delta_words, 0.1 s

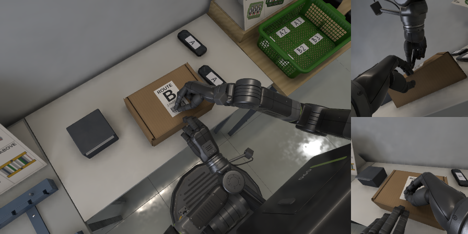R 49 700 293, -56 75 -34, -56 -4 83, 0, tips 15 41 124, 23 50 125, 6 50 125, -10 41 60, -22 40 55. L 83 731 245, -47 58 66, 35 81 -46, 18, tips 15 -30 124, 23 -62 125, 8 -65 125, -10 -40 66, -22 -39 60. Base. Camera 812, 5 94 35, 100 -5 0

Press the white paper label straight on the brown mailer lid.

R left 8 up 2 away 30 tipaway 0t500503499i499498499m500499500r500500499l501500500 L down 18 near 1 tipnear 3 tipright 1 close 15t500501501i500508498m497526487r500500499l500500500 B500500500
